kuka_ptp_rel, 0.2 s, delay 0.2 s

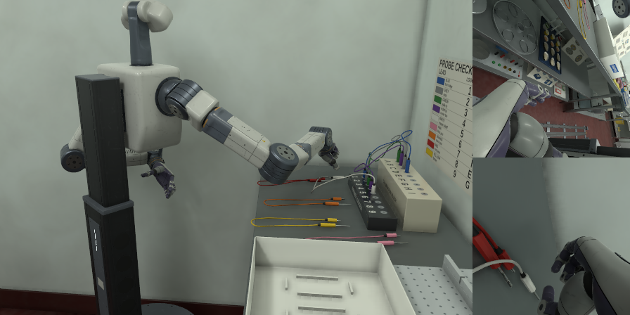R joints 35 51 -35 86 57 -42 -51, 672 -381 50, 52 -36 -77, 56 83 0, 11, tips 18 29 106, 17 66 108, 7 44 74, -10 40 66, -22 39 59. L joints -35 16 -11 125 79 -93 18, 98 27 15, -83 -56 -4, -51 73 46, 96, tips 15 12 123, 21 -106 124, 4 -106 125, -13 -107 122, -28 -104 102. Torso joints 769. Base. Camera -656 -1246 591, 64 70 -31, 74 -67 1

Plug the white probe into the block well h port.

R: PTP_REL {A1 -0.08, A2 -0.95, A3 -0.44, A4 -2.45, A5 0.61, A6 1.54, A7 -1.69}
R: GRIP(11.4)
L: PTP_REL {A1 -0.08, A2 0.02, A3 0.02, A4 0.04, A5 0.00, A6 0.02, A7 -0.07}
